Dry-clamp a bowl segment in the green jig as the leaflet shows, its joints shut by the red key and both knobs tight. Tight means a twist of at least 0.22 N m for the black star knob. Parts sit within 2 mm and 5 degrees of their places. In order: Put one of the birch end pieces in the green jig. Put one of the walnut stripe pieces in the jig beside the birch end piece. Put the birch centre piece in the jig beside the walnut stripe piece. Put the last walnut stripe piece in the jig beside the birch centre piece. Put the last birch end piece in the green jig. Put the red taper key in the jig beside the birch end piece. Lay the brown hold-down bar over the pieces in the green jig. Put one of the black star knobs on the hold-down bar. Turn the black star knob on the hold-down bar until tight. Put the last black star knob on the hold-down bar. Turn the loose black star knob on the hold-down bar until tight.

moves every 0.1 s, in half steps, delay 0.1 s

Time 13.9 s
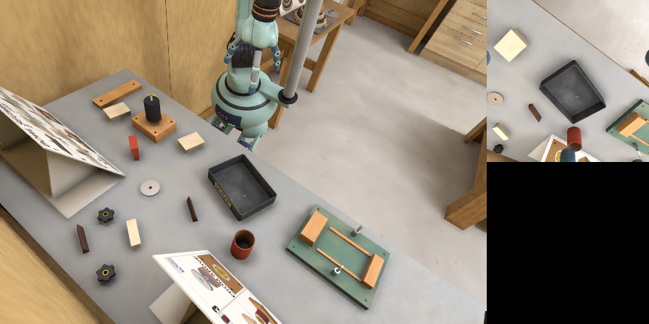C551 R524609419499600500585501447142t500418647i571541647m429541647e517557504

hold
R500496500
R500484500e502486502
R500470500e504468502
R500460500e504458502
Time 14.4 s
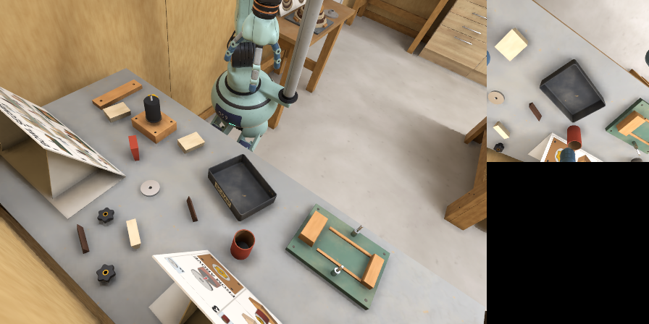C551 R524606419499600500585501447142t500418647i571541647m429541647e517556504

R500452500e504460500
R500450500e502462500
R500456498e502462500
R500460498e502460500
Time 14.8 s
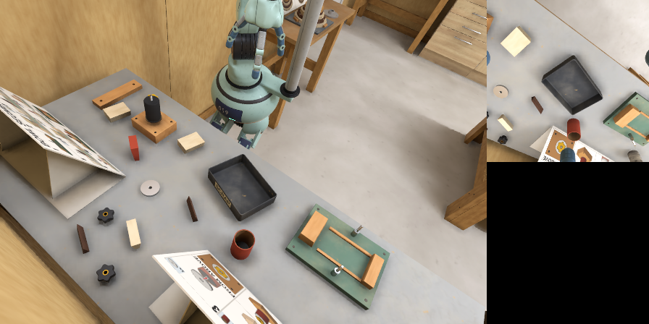C551 R524595419499600500585501447142t500418647i571541647m429541647e518545504

R500458500e502458500
R500456500e502458502
R500456500e502458502
R500460500e502458502
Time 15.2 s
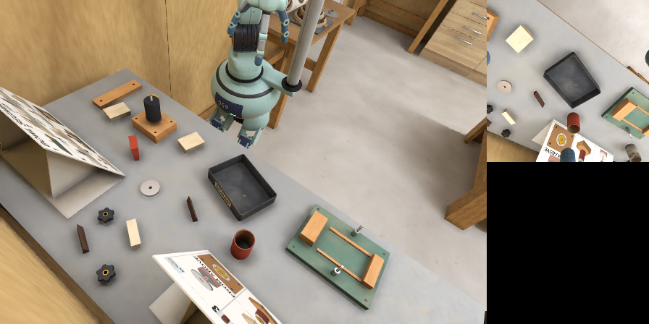C551 R524585419499600500585501447142t500418647i571541647m429541647e518536504

R500462500e502456502
R500464500e502454502
R500474498e502454504
hold
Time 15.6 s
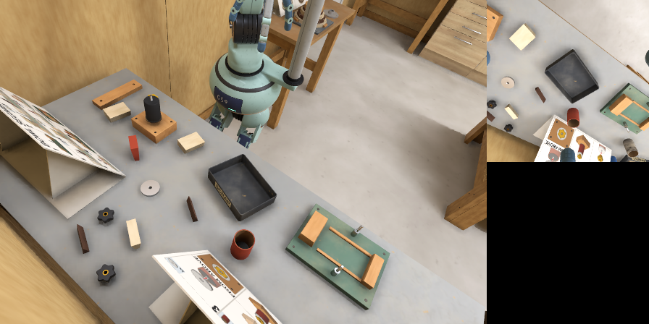C551 R524578419499600500585501447142t500418647i571541647m429541647e518529504

R498500500
R500502504
hold
hold
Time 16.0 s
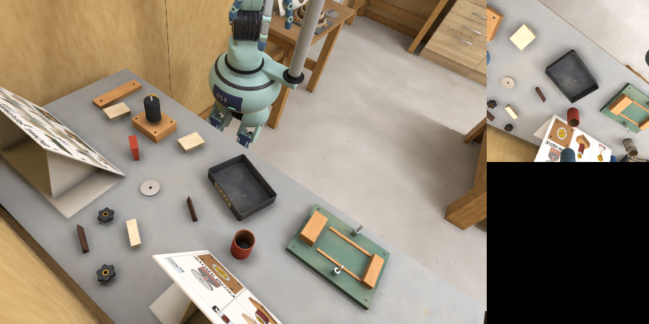C551 R524578419499600500585501447142t500418647i571541647m429541647e519526504

R489520495500510500500t500503500i497498500m503498500
R481544494500520500500t500512500i490494500m510494500
R471568493500532500500i490494500m510494500
R461588491500542500500t500510499i491495499m509495499
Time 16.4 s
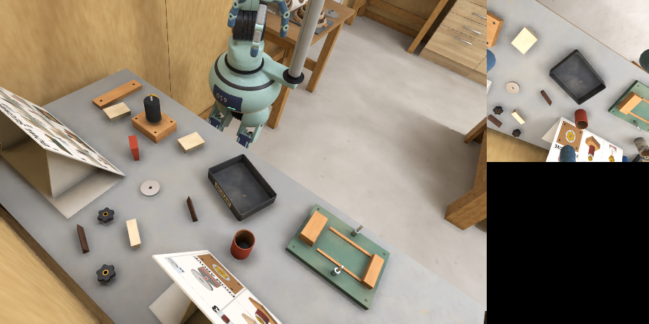C551 R521584418500600501579501438132t500426647i564537647m436537647e519526504

R454608487500550500500t500507499i491495499m509495499
R450618486498556500500t500506500i491495500m509495500
R448622486498558502500t500505500i495498500m505498500
R448624488498558502500t500506500i497498500m503498500
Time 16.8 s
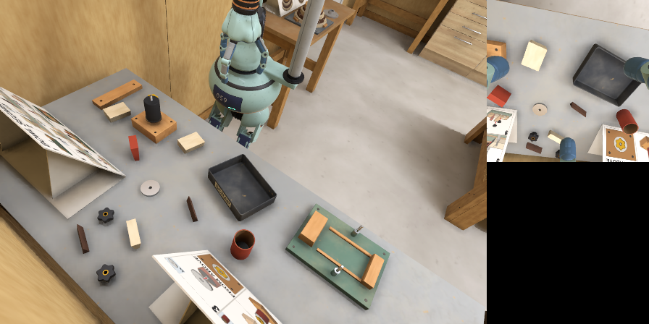C551 R511609416500600501549500413109t500435646i553531647m447531647e519526500

R448624488498556500500t500501501i491495500m509495500
R448622488498556500500t500501500i499499500m501499500
R448622486500556502500t500501500i497498500m503498500
R448618486500556502500t500503500i503502500m497502500
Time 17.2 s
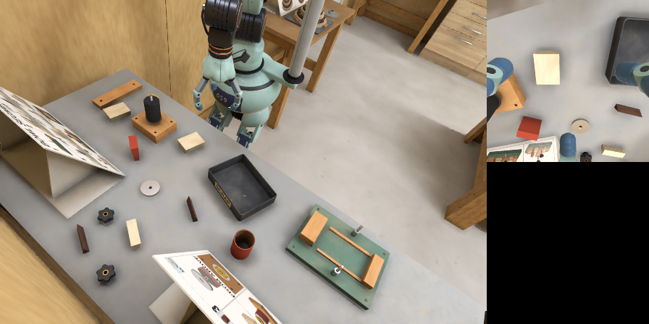C551 R500636413500600501508501400099t500438647i548528647m452528647e516528488

R454606487498550500500t500502500
R461592491498544500500
R467578492498536502500
R475566493498528502500
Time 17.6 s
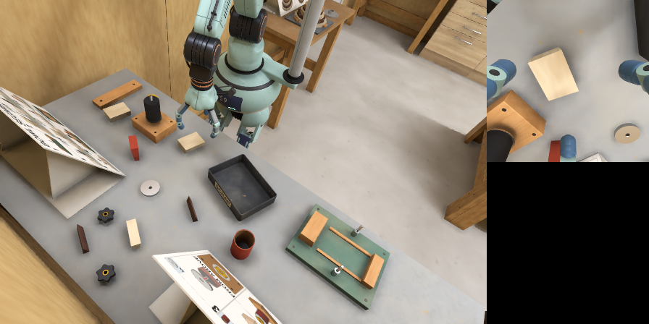C551 R490658411501600501472501404101t500441647i550529647m450529647e510535471

R485552496498518502500i501500500m499500500
R492538497498510500500
R496518498
R498506500
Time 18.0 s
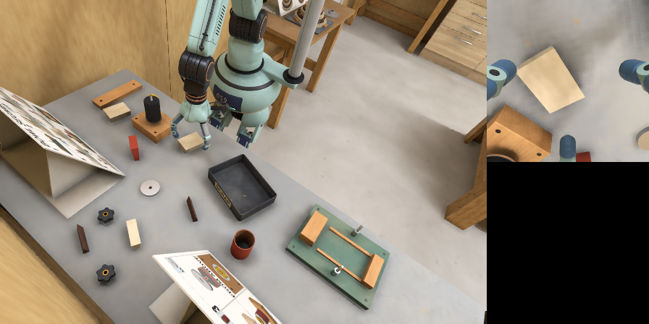C551 R487669410500600500461500408102t500441647i551529647m449529647e505540463

hold
hold
R502516500
R504534500500500502500
R504546498
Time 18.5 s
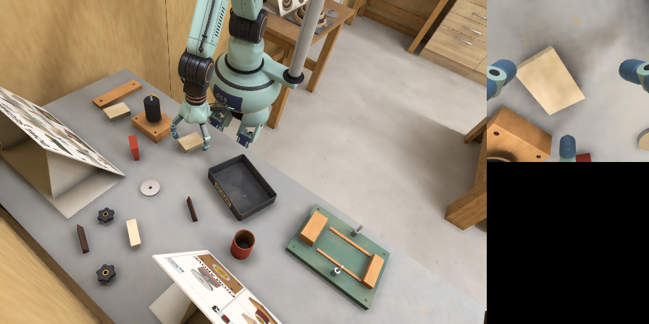C551 R487670410500600500461500408102t500441647i551529647m449529647e505541462

R502546500
R500540500
R500528500500500500500
R500514500
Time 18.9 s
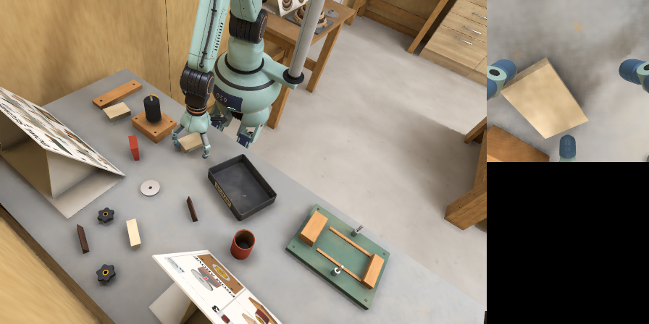C551 R487680409499600500461500408102t500441647i551529647m449529647e503545456

R500504500
hold
hold
Rt500510500m509495500
hold
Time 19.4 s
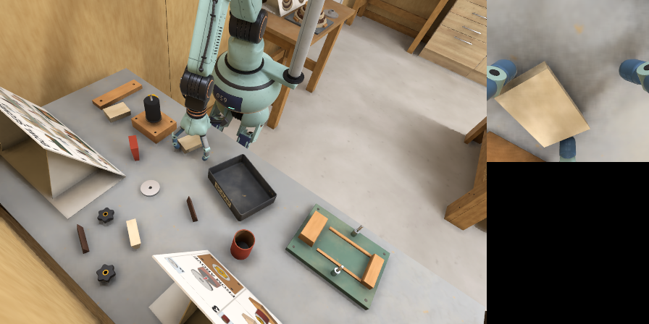C551 R487681410500600500461500408101t500441647i551529647m449529647e503547455

hold
Rt500504500m504498500
Rt500507499m506496500
Rt500510498m508494499
Rt500512498m510492499
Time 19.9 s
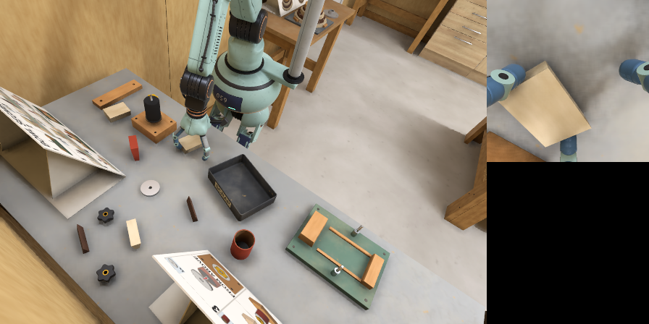C551 R487681410500600500461500408091t500450647i551529647m456527647e503546455

Rt500511498m510489498
Rm511486498
Rt500509499m510483498
hold
hold
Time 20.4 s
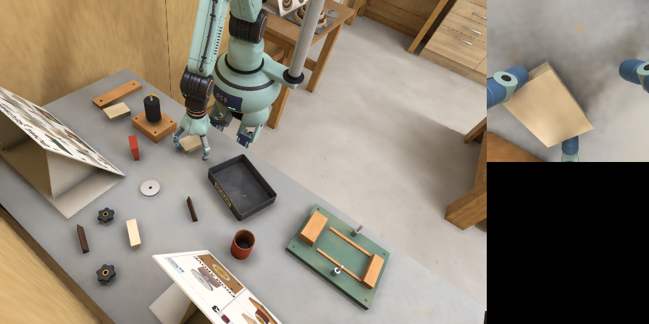C551 R487681410500600500461500408089t500452646i551529647m457527647e503547455

R508482497500494500500
R518466496500484500500
R533458492500468500500
R549458486500452500500
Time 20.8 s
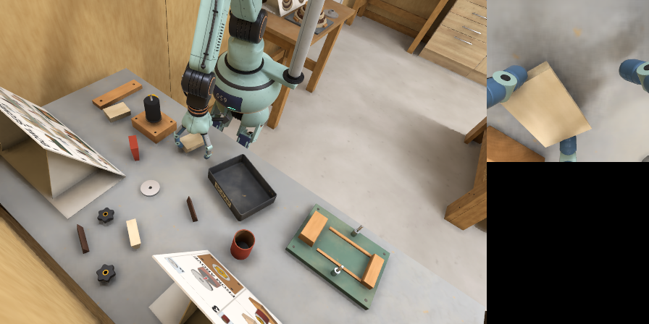C551 R489678409499600500466500406090t500451646i551529647m456526647e504544457

R560462483500442500500
R566468482500438498500
R568472482500436498500
R570474480500434500500
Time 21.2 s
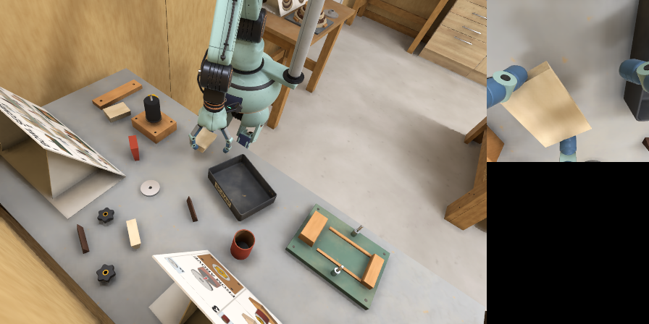C551 R502670406500600500507500400090t500451646i551529647m456526647e511540461

R570478480500434500500
R570480480500436498500
R570480481500436498500
R568480482500436500500
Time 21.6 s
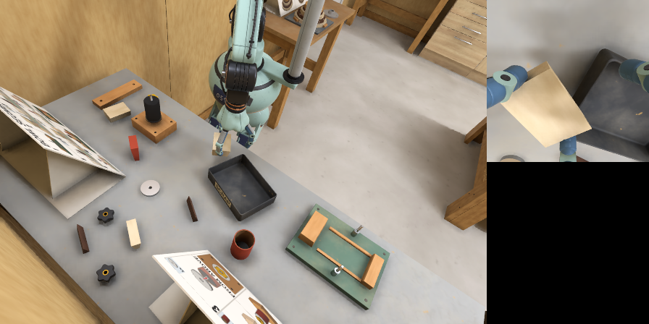C551 R517665401500600500554500416090t500451646i551529647m456526647e517539461

R564482482500440500500
R558486483500446500500
R550488484498454500500
R543490489500462498500
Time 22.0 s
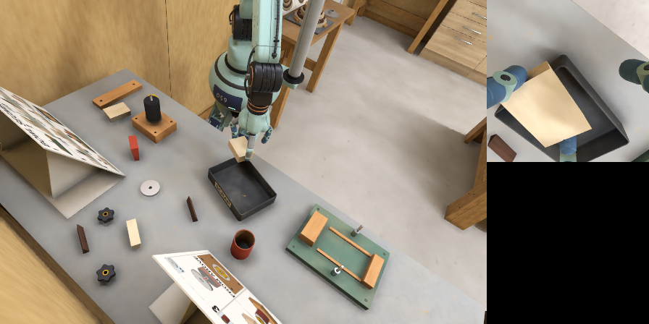C551 R531661397500600500586500448090t500451646i551529647m456526647e522539461

R533490492500472498500
R523492493500480500500
R510496497500490500500
hold
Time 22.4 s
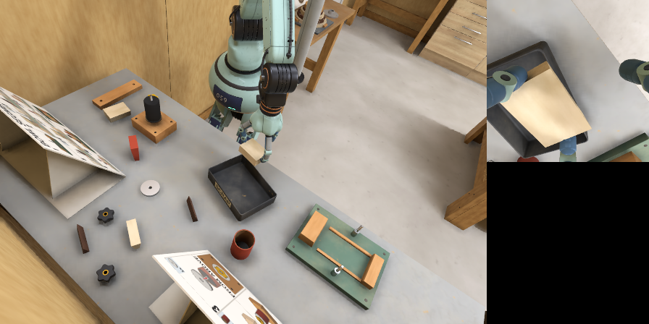C551 R538659395500600500595500469090t500451646i551529647m456526647e525540460

R500500500
hold
hold
B503503500
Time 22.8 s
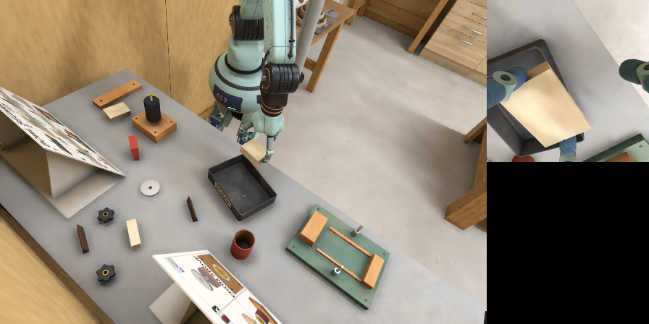C551 R539659395500600500596500470090t500451646i551529647m456526647e525540460

B508509500
B514515500
B520521500
B524525500
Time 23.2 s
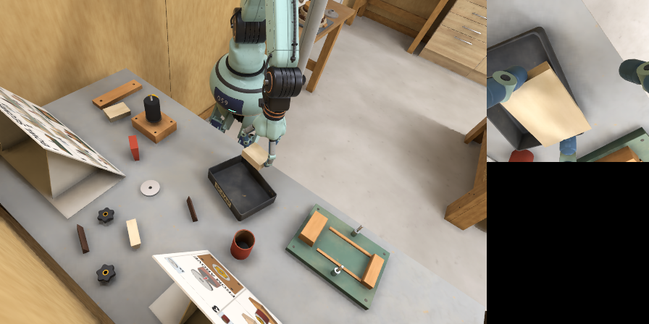C551 R541659388500600499596499470090t500451646i551529647m456526647e527540452

B528529500
B531532500
B532534500
B533536501
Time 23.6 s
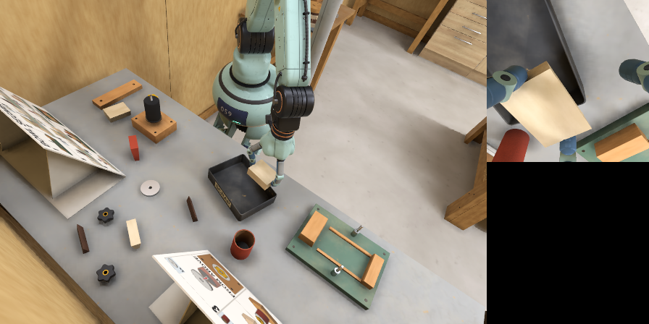C551 R545659372500600500596499470090t500451646i551529647m456526647e531540439

B532535501
B531533500
B529530500
B525526500
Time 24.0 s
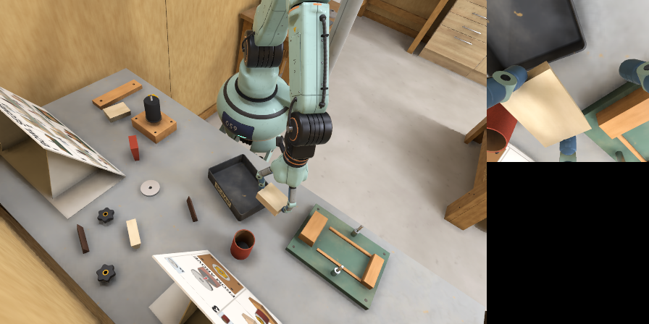C551 R550659351500600500596500470090t500451646i551529647m456526647e536540418

B521523500
B516518500
B511512500
B505505500
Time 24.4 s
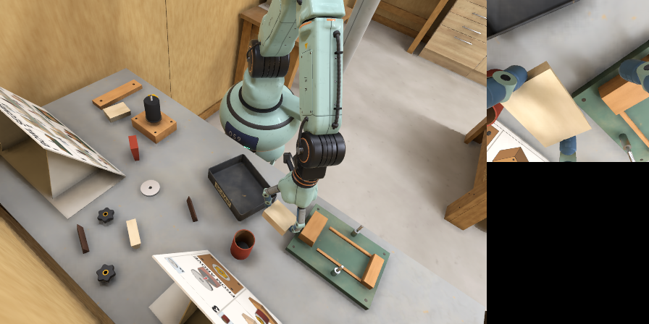C551 R554659339500600500596500471090t500451646i551529647m456526647e540540405

hold
hold
hold
hold
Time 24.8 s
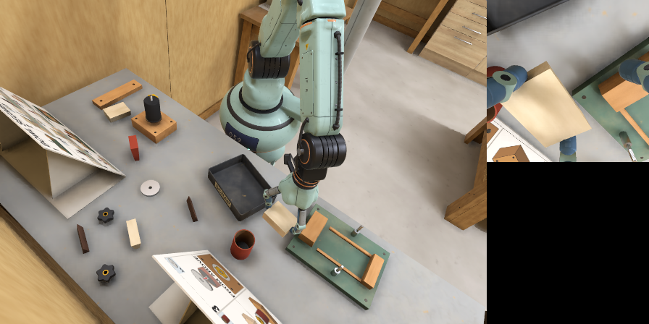C551 R554659339500600500596500471090t500451646i551529647m456526647e540540403

hold
hold
R514498496500488500500
R529498490500472500500
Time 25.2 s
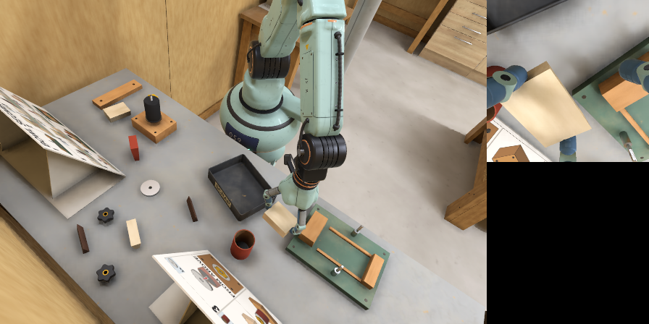C551 R554659338500600500596500472090t500451646i551529647m456526647e540540403

R544498485500458500500
R556496481498446500500
R562494478498440500500
R566496480498436500500
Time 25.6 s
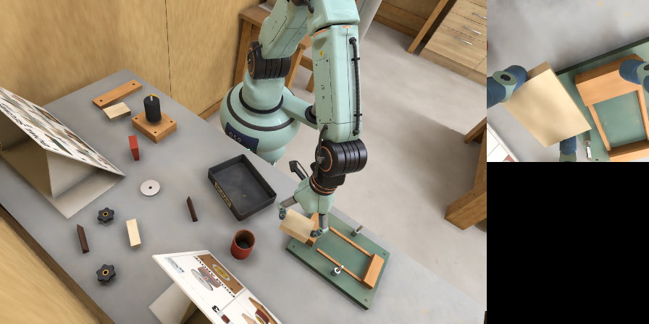C551 R565658335500600499600500506090t500451646i551529647m456526647e544541401

R568496480498436500500
R570494478498436500500
R570496478498436500500
R568498480498434500500
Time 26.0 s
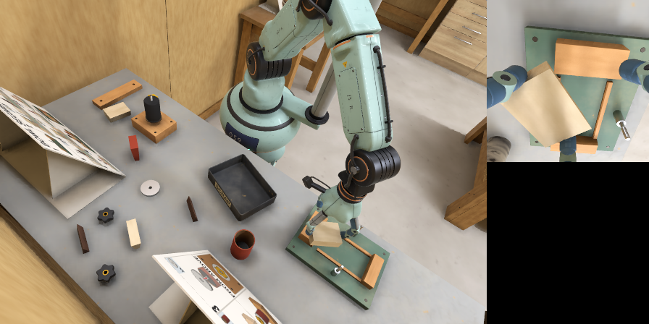C551 R580657330500600499585501553090t500451646i551529647m456526647e551545397

R566498478500434500500
R562502476500436500500
R557508475500440500500
R552512478500444500500
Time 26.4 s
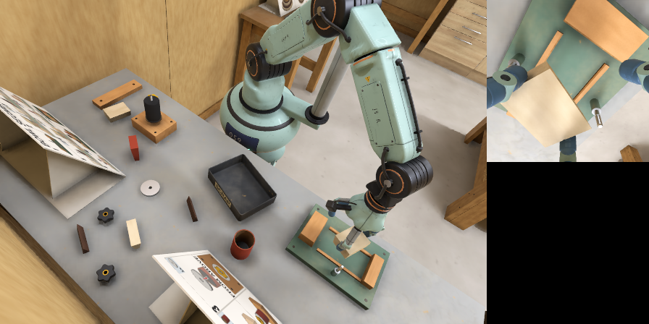C551 R594657325500600499550501587090t500451646i551529647m456526647e558550392

R542518481500450500500
R530522484500460500500
R519522488500474500500
R511522493500486500500
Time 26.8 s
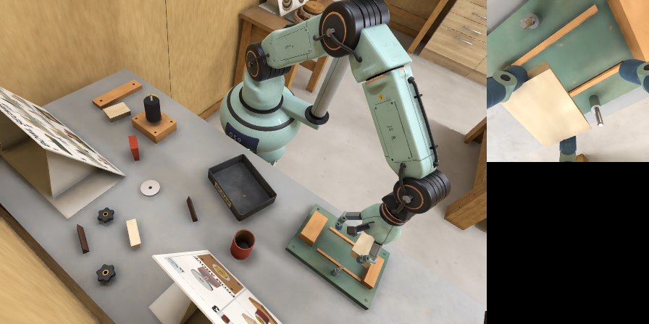C551 R602662321499600500516500599090t500451646i551529647m456526647e565558387

R504514498
R500504500498500498500
hold
hold
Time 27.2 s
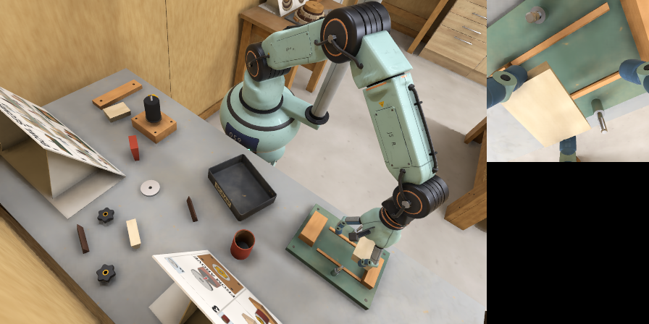C551 R603664320500600500513500599090t500451646i551529647m456526647e566559386

R502512498
R503526496502500500500
R503534496
R502536496
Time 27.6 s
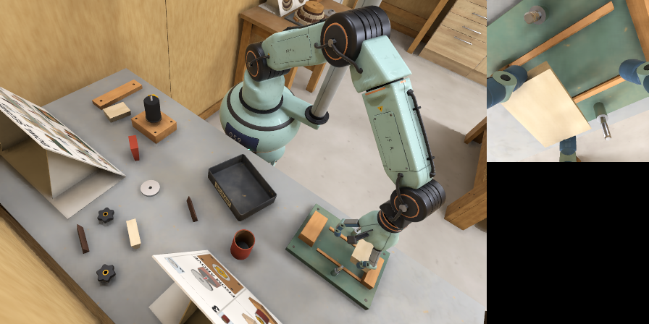C551 R603667320500600501513499599090t500451646i551529647m456526647e566560385

R502532498500498500500
R502528498
R502522498500500500500
R502520500
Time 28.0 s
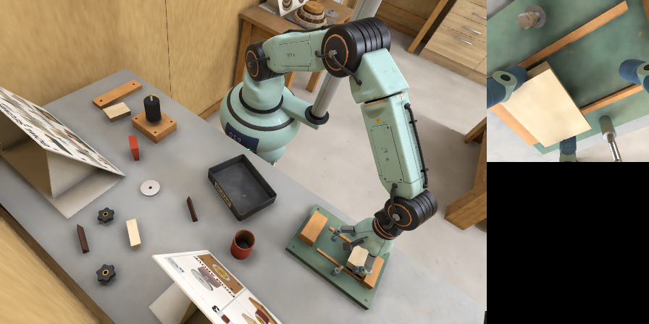C551 R604675319500600501513499599090t500451646i551529647m456526647e568565382

R502514500
R502508498
hold
hold
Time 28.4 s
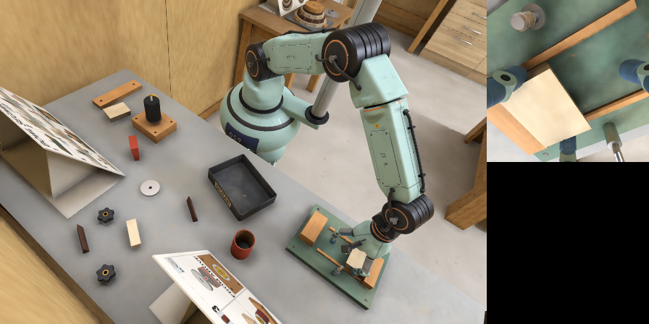C551 R604677319500600501513499599090t500451646i551529647m456526647e568566381

hold
R502500500t500500501m501499500
Rt500501500m500500501
R500500500t500498500i502501500m498501500
R498496500t500497500i504502500m497501500
R492478499500502502500t500490500i505503500m494503500
R477458495i502501500m494503500
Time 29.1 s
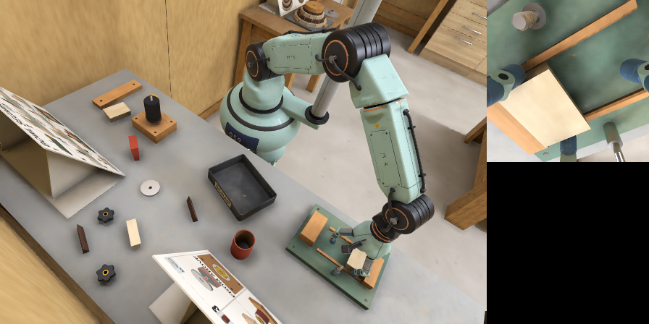C551 R604676319500600501513499599096t500448647i553530647m453527647e568565381

R446448488497508504500t500494500i497499500
R414450484495514507500t500499500i496498500m499500500
R387462483493518507500
R374474487493520509500
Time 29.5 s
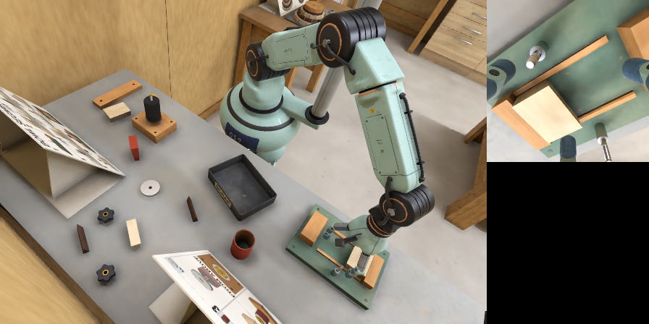C551 R593666316497600499519502598104t500440647i553530647m448530647e562559384

R369478498493522509500
R370480508493522509500
R369482518493524509500
R370482524491524507500
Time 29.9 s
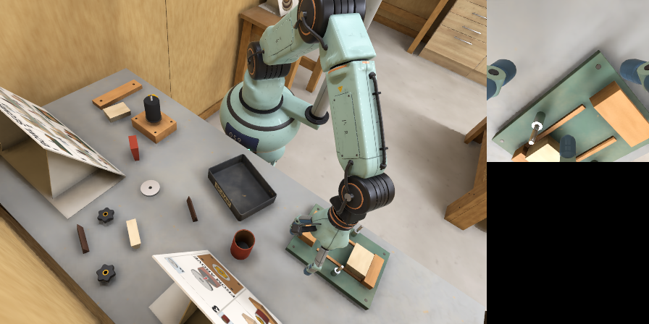C551 R564661315491599494534509594102t500441647i552530647m449530647e549551389

R371482532493522507500
R371482536493522507500
R373486533493522507500
R371488532495522507500
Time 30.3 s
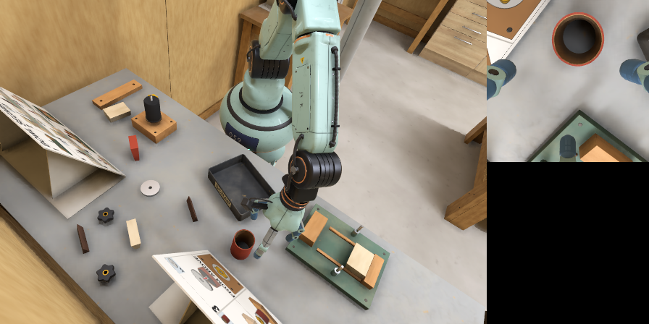C551 R536657322485598490549516585102t500441647i551530647m449530647e538544397

R368494524495522509500
R369500514495520509500
R368508504495518509500
R368512494495516509500
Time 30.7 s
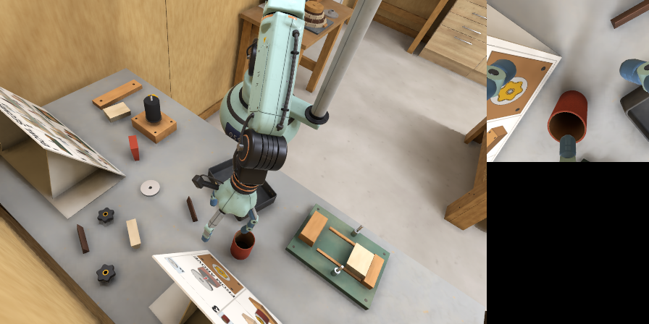C551 R507656327479597488562522576102t500441647i551530647m449529647e528541402

R366516488495514509500
R367518486493514509500
R367518486491516509500
R368516488491516509500
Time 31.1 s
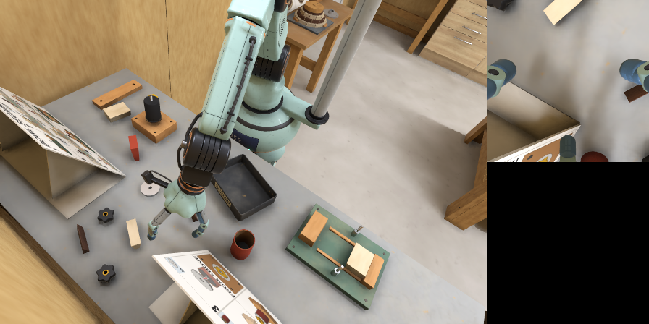C551 R478659326473595487568529567102t500441647i551530647m449529647e518546399

R368514494489516509500
R369512498487516508500
R377510503487514506500
R390510505489512505500
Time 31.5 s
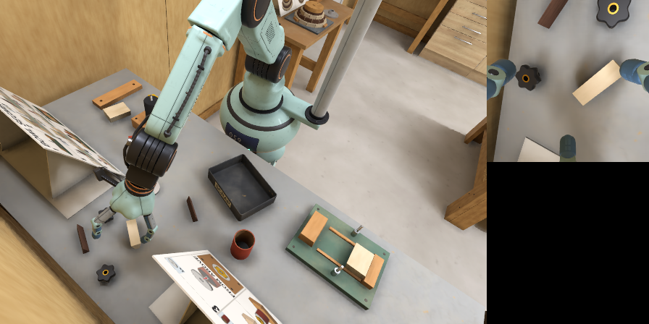C551 R446662325466592483575538554102t500441647i551530647m449529647e503555395

R408512503491510505500
R426514503490510503500
R446516500
R464516500496504502500
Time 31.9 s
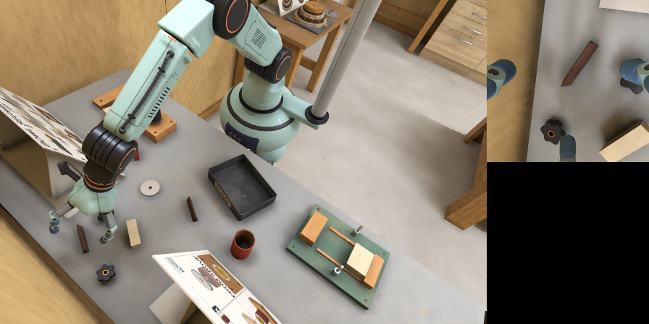C551 R428664325463591480578542546102t500441647i551530647m449529647e496560395

R482510498
hold
hold
hold
